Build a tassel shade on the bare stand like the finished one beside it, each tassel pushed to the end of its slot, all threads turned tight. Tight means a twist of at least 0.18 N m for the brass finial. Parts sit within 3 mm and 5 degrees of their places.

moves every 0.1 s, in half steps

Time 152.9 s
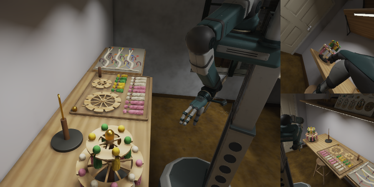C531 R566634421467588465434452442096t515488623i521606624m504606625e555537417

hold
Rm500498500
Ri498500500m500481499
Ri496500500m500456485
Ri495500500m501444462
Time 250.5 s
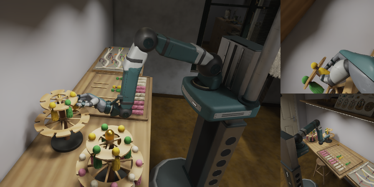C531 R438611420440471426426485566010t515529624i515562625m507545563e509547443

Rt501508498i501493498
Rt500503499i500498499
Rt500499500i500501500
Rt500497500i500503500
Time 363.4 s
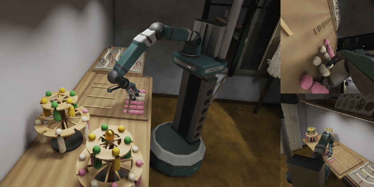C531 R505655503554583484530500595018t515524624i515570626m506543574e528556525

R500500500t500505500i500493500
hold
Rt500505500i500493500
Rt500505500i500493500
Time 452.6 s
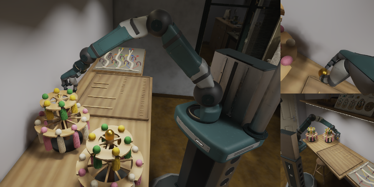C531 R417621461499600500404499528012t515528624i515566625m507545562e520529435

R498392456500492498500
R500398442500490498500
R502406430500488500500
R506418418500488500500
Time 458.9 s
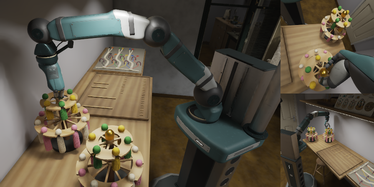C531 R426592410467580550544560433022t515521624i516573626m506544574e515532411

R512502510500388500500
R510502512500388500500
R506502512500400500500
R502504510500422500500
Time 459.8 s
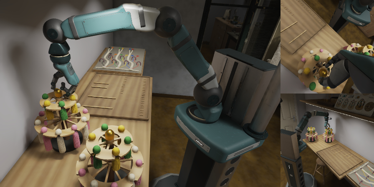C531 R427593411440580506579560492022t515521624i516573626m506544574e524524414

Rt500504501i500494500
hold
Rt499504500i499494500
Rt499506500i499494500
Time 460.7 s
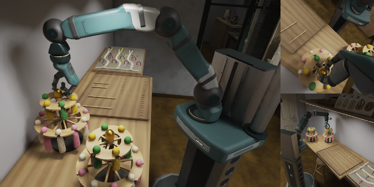C531 R427593411440580506579560492013t515526625i516565626m506544573e524524414

R498500496500534500500t500510498
R496500492500564500500m500500497
R492502488500594500500m500500497
R488502488500612500500
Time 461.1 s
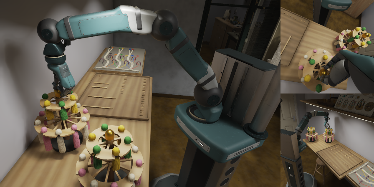C531 R427592410451580535565560454011t514528624i516564626m506544569e521526412

R484504488500620500500t503507499
R482504492500620500500
R482504496500620500500
R480504502500620500500
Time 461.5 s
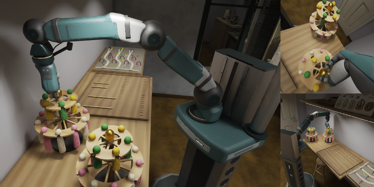C531 R426592409494580560509560421011t514528624i516564626m507544568e512535410

R482504506500620500500
R482504510500620500500
R484504514500620500500
R488504518500620502500
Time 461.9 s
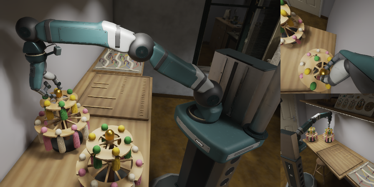C531 R424592409541580544446560441011t514528624i516565626m507544568e504546412

R492504520500620500500
R496504520500620500500
R498504522500622500500
R502504522500622500500
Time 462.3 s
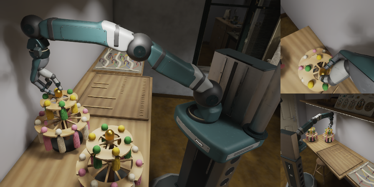C531 R423592411560580498420560503011t515528624i516565626m507544568e503547416

R508504520500620500500
R512504518500620500500
R516504514500620500500
R518504512500620500500
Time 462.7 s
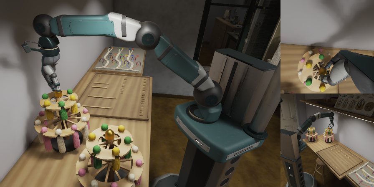C531 R424592413538580453449560562011t517528625i516565626m507544568e510537419

R520504508500620498500
R520504502500620498500
R520504498500618500500
R520504494500618500500
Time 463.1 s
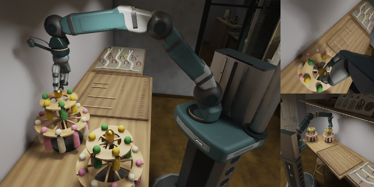C531 R425592413490580441512560579011t516528625i516564626m507544568e519528419

R518504492500620498500
R516504488500620498500
R512504484500620498500
R510504484500606500500
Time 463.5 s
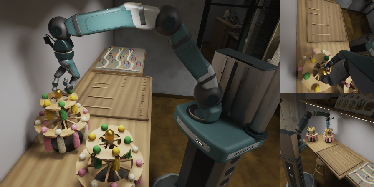C531 R427592412449580468567560543011t516528625i516564626m507544568e524523417

R504504486500584500500
R502504490500554498500
R498504494500526498500
R498504498
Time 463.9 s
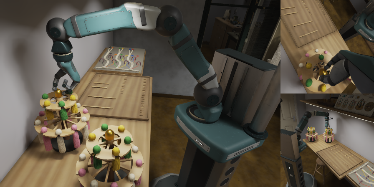C531 R427593412441580486578560518011t516528625i516564626m507544568e524523415

hold
hold
R496502502500476500500t500504499i500496499
R496502506500448500500t501500500i500499500
R492502510500416500500t500498500i500502500
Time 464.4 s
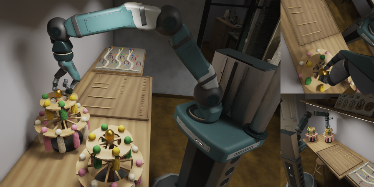C531 R427592412444580477574560531012t517527625i515564626m507544568e525523416

R488500510500394500500t499496500i500504500
R486500510500384500500t499492500i501509500m500500502
R484498510500382500500t499494500i500508499m500499503
R484498506500380500500t499497500i500505499m500499503
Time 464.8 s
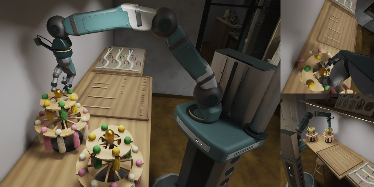C531 R426592413478580444530560574022t516521625i516572626m507543570e521526418

R484500502500380500500t499500500i499501500m500500504
R484500498500380502500i500499500
R486500494500380502500i500498500
R488500492500380500500t500501500
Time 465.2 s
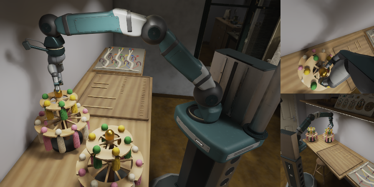C531 R425592413527580446464560571023t515521625i515573625m507543574e513533420

R488500488500382500500
R490502486500382500500
R494500484500380500500
R498500484500380500500
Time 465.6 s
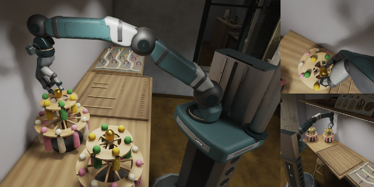C531 R424592412558580485423560520022t515521625i516572625m507543574e505543418

R500500484500382500500
R504500484500382500500
R506500486500380500500
R510500488500380500500
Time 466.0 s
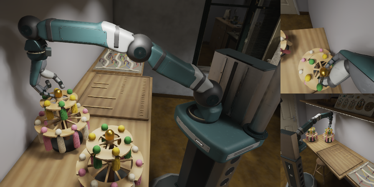C531 R424592410550580534434560455022t515521625i516572625m507543574e503547414

R512500490500380500500
R516498492500380500500
R516498496500382500500
R518500500500382500500
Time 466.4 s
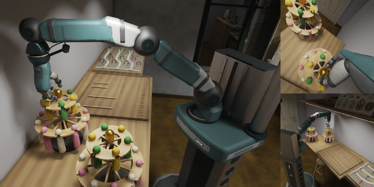C531 R425592410507580560490560421022t515521625i516572625m507543574e509539411

R516500502500382500500
R516500506500380500500
R514502508500380498500
R512502512500380498500
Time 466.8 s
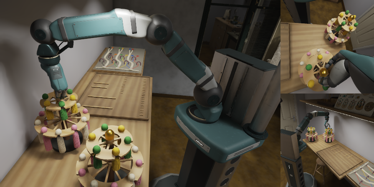C531 R427593410459580545553560441022t515521625i516572625m507543574e518529411

R508502514500386500500
R506502512500406500500
R504502508500430500500
R500500504500462500500
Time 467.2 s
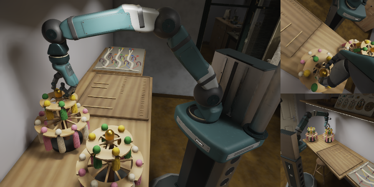C531 R427593411440580509579560488022t515521625i516572625m507543574e523524413

R500500502500486500500
hold
R500500500
Rt500506500i499496500
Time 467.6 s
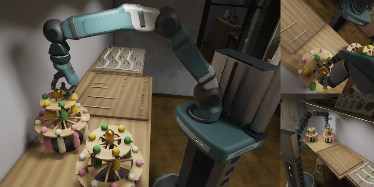C531 R427593411440580506579560493021t515521625i516572625m507543574e523524414

hold
Rt500506500i500496500
Rt500501500i500495500
Ri500495500
